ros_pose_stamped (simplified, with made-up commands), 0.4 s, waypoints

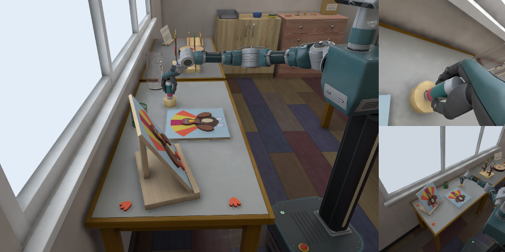R 673 -530 83, 0 -1 -100, 77 -64 1, 24, tips 15 23 124, 24 64 125, 7 61 125, -10 43 56, -22 42 51. Base. Camera 807 847 685, -15 -85 -51, -98 18 -1
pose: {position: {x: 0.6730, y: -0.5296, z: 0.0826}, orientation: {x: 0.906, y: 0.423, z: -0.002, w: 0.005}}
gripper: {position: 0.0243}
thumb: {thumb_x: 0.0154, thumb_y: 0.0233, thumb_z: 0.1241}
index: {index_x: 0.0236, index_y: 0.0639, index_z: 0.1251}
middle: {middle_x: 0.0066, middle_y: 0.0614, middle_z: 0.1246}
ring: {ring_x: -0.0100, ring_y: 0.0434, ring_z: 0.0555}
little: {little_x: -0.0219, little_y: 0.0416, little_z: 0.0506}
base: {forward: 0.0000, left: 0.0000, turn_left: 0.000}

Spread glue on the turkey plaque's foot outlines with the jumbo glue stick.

pose: {position: {x: 0.6724, y: -0.5297, z: 0.0757}, orientation: {x: 0.906, y: 0.423, z: -0.002, w: 0.004}}
gripper: {position: 0.0091}
thumb: {thumb_x: 0.0166, thumb_y: 0.0397, thumb_z: 0.1201}
index: {index_x: 0.0220, index_y: 0.0547, index_z: 0.1221}
middle: {middle_x: 0.0063, middle_y: 0.0550, middle_z: 0.1219}
ring: {ring_x: -0.0102, ring_y: 0.0436, ring_z: 0.0554}
little: {little_x: -0.0215, little_y: 0.0416, little_z: 0.0506}
base: {forward: 0.0001, left: 0.0001, turn_left: 0.000}
